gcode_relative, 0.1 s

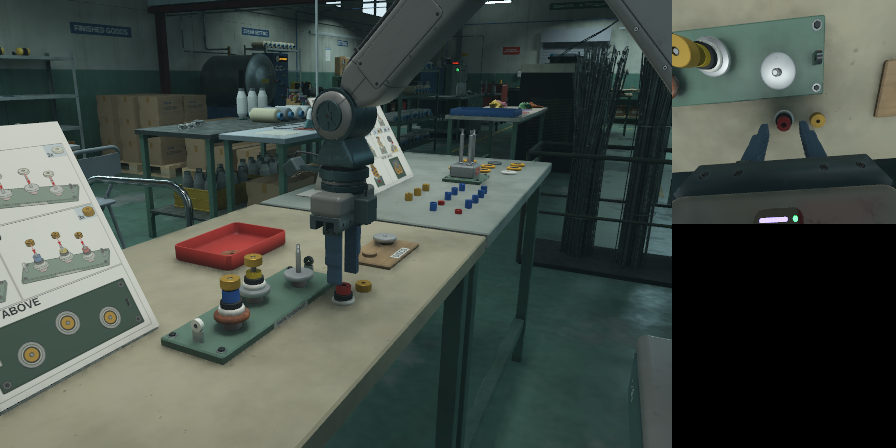R 551 -107 52, 0 1 -100, -2 -100 -1, 43. Base. Camera 232 543 326, 44 -86 -27, -89 -46 0

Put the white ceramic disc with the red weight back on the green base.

G91 G1 X-0.3 Y0.1 Z-9.2
